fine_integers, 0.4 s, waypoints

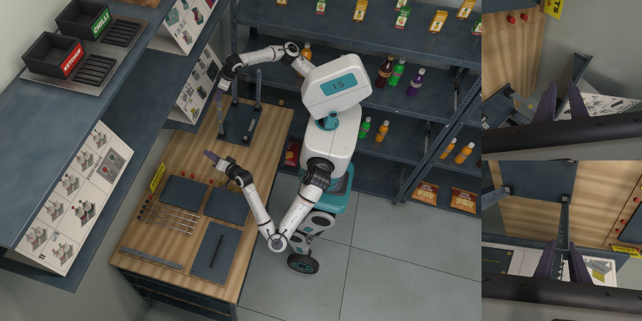R 604 -93 325, 35 1 -94, -2 100 0, 24. L 554 185 246, 83 -48 -29, 50 39 78, 22. Base. Camera 89 1102 1727, 18 -52 -83, -95 -31 -1
60363,-9348,32520,-300,27890,68,2389,55439,18482,24637,12617,13926,2903,2189,0,0,0

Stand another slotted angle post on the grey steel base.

60276,-9414,31092,-295,27906,70,29,55399,18460,24665,12615,13925,2904,2189,3,-5,1
